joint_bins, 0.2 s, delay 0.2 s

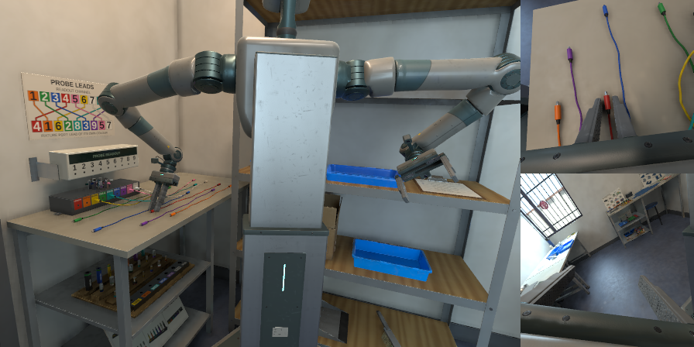R joints 69 111 -134 136 -84 93 -101, -118 -428 1047, -89 31 -33, 45 66 -60, 128. L joints 67 66 -116 104 -104 77 18, 312 507 816, -45 22 -86, 45 90 0, 22. Torso joints 850. Base. Camera -889 128 1235, 98 -7 -20, -6 -100 4

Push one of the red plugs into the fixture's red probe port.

128 128 128 128 128 128 128 255 128 128 128 128 128 128 128 0 128 128 128 128
